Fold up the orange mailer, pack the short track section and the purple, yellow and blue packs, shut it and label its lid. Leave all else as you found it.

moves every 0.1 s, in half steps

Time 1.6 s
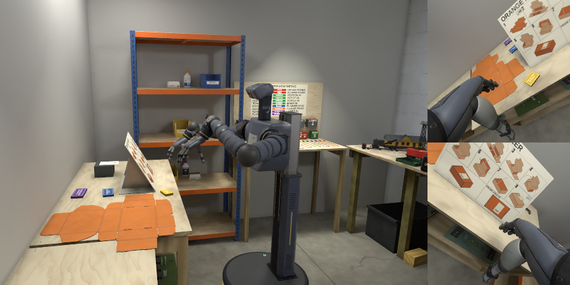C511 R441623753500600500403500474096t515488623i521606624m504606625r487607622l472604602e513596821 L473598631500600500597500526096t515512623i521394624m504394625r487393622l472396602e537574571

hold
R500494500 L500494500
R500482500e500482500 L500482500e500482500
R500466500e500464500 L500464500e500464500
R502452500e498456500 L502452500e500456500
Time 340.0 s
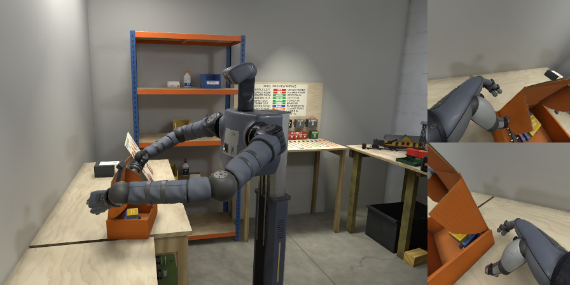C511 R403630599533575443413500450080t515499625i524594625m506594626r490540566l478539560e451577705 L406608523500557582600500499054t515488624i524419625m507419625r490459566l479461560e509577482

R500500502502500500500
hold
R500500500
hold
R501502492
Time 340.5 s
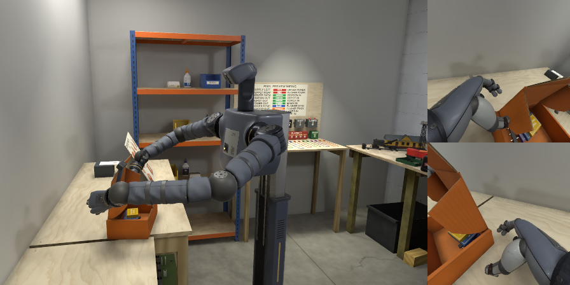C511 R403630600533576443413500450080t515499625i524594625m506594626r490540566l478539560e451577705 L406608523500557582600500499054t515488624i524419625m507419625r490459566l479461560e509577482

R505508454e480514473 L504500503500496500500
R510514421e467528450 L507500505500494500500
R517514430 L510500503500494500500
R522510461 L509500505500494500500t500499500
R516502486 L508498515i500501500m500501500
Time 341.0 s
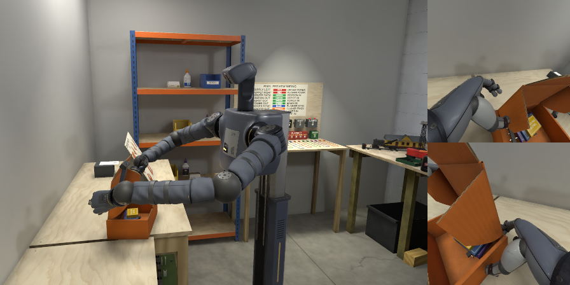C511 R406633586533576444413500450080t515499625i524594625m506594626r490540566l478539560e446582696 L407608524497557582600500504054t515488624i524419625m507419625r490459566l479461560e512576480

R506500499 L505498523t500496500i500503500m500504500
L502496525t500489499i500505500m500505499r500500499l500500499
L502494527t501476496i499511499m500510498r500500497l501500497
L500492526t503465491i499518497m499516496
L500494526t504465488i498519496m499518495r500500497l501499497
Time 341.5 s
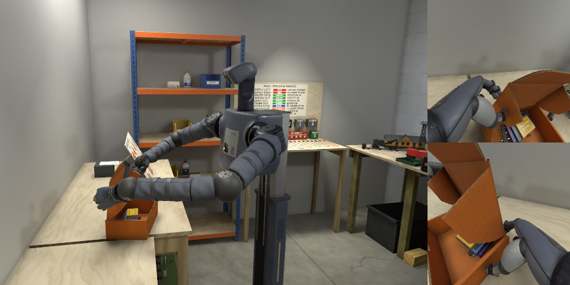C511 R407633585533576443413500450080t515499625i524594625m506594626r490540566l478539560e446582696 L408607530496557582600500504023t515467621i523430624m506429623r490459564l479461557e512576479

L498496526t502483494i499512497m499511497r500500497l501499497
L496498526500500500500t501496500i500507499m500507500
Rt502503500 L495500521t500501502i500504500m500504501r499500497l500500498
Rt504505501 L495502521t501500501i500504500m500505500r499500497l500500498e489492504
L497504522t502496499m500505499l500500498
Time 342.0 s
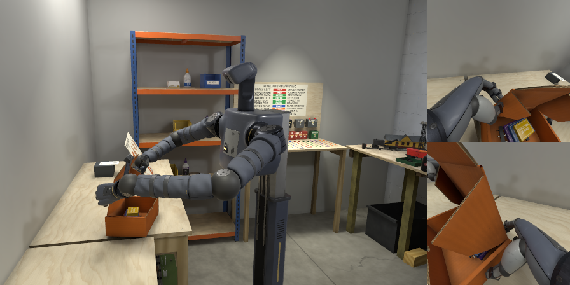C511 R407633586533576444414500450085t511494623i524594625m506594626r490540566l478539560e446582697 L406606535495557582600501505003t515456619i523440623m506437623r490459559l479460554e511574480

Rt506508501 L497504522t502495498i500504499m500506498r500499497l500499498
R499500496498502500500t507509501 L497506522t502493497m500507498
Rt508511502 L497508522t503489496i499508498m500510497r500498499
Rt505511502i500497500m500498499 L499510522t503488496m500511497
R499500494t504512502i500496500m500497499r500500498l501500498 L499510522t503487496i499508498m499512497r500499501l500500501
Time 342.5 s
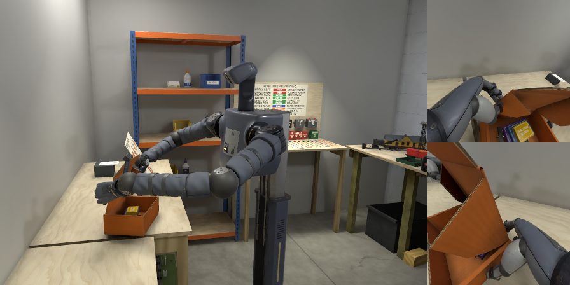C511 R407633586533576444414501450085t511494623i524594625m506594626r490540566l478539560e446582697 L405605536494558582600501506000t515455619i523442623m506438623r490458557l479459552e509574481

Rr500500497 L498510524t503486494i499509497m499513496
Rt504512502l501500497 L498510524t504484493i499510497m499514496
Rr500500497 Lt504483492m500514495
Rr500500497l500500497 Lt503486494i499507498m500510497
Rt505511502i500499500 L505512521t501495498i499502499m500503499
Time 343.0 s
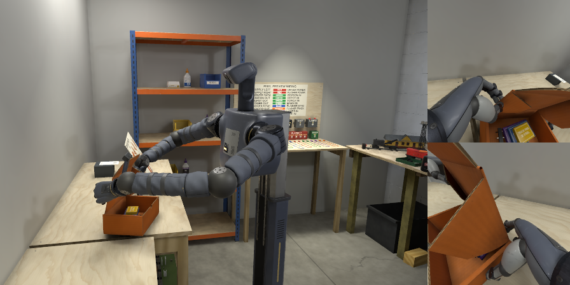C511 R407633586533576444413501450084t510493623i523593625m506592625r490540562l479539556e446582697 L404605537494558582600501506000t515455620i523443624m507439623r490458558l478459553e508574481

Rt505509502i500500501m500501500r500501498l500501498 Lt499500500i500500499m499500500
Rt505508502 L508512515t500502500i500498500m499498500
Rt505508502i501500501m500502501r500501500l500501501 L511510508t500503500i500498500m500498500
Rt505510502i501499500m500501500r500500501 L512506490t502503500i500497500m500498499
Rt505514502i500498500m500499500 L512504476t502513502i500490500m500492500r500501502l500500502
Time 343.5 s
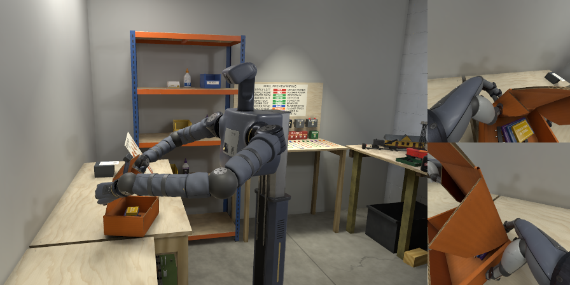C511 R407633586533575443413501450085t511494623i524594626m506593625r490541561l479540555e446582697 L405606537496558582600501505007t513459620i523439624m506434624r490458558l478459553e509574481

Rt504512502i500497500m500498500 L509502465t503527504i500480501m500482501r500500503l501502503
Ri500496500m500498500 L509500457t503532504i500478501m500482502r500502506
Rt501505500m500497500 L510500449t502524502i500489501m500491501l501502503
Rt500504500i500496500r500500499l500500499 L509500443t500508501i500499501m500501501l500500502
Ri500496500m500498500 L509500439t499498500r500500502l500500502e511496492
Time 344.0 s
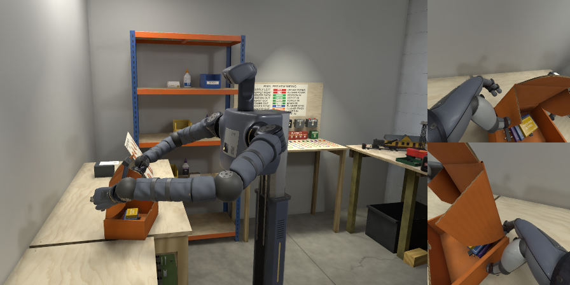C511 R407633586533575443413500450073t514503625i524592626m506590625r490541561l478540555e446582696 L408606524496557582600500505058t516491624i523418625m506418625r490460564l479462557e513576479

Rt500504500i500496500m500498500r500501498l500500498 L509500443t499495500r500500502l500500502
Rt500502500m500499500 L505500464
Rl501500500
Rr500500501l501500501 Lt500499500l500499501
Rt501501500r500499502l501500502 L500500500
